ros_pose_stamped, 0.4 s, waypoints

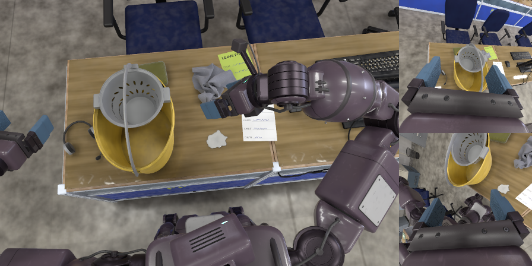R 488 -49 1313, 21 63 -75, 61 -69 -40, 94. L 462 382 1353, 85 -26 -46, -24 -96 10, 94. Camera 235 33 1902, 29 -4 -96, -11 -99 1
right_pose: {position: {x: 0.4880, y: -0.0493, z: 1.3131}, orientation: {x: -0.894, y: -0.272, z: -0.207, w: 0.289}}
right_gripper: {position: 0.0940}
left_pose: {position: {x: 0.4623, y: 0.3820, z: 1.3527}, orientation: {x: 0.851, y: -0.080, z: 0.508, w: 0.106}}
left_gripper: {position: 0.0940}

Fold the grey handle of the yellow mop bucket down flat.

right_pose: {position: {x: 0.5285, y: 0.0944, z: 1.2694}, orientation: {x: -0.954, y: -0.090, z: -0.155, w: 0.241}}
left_pose: {position: {x: 0.4614, y: 0.3821, z: 1.3526}, orientation: {x: 0.851, y: -0.080, z: 0.509, w: 0.106}}
